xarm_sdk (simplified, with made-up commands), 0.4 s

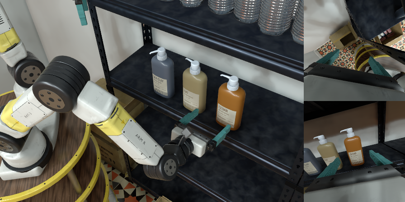R 727 -191 132, 71 68 -17, 69 -72 0, 110. L 317 378 258, 0 0 -100, 0 -100 0, 110. Camera 519 -873 931, 2 71 -70, 99 -11 -8
right.set_servo_cartesian([726.7, -190.8, 131.9, 179.2, -80.0, 44.6])
right.set_gripper_position(849)
left.set_servo_cartesian([317.1, 377.9, 257.7, -180.0, 0.1, 0.0])
left.set_gripper_position(850)

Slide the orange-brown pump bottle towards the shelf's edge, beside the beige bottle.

finish()
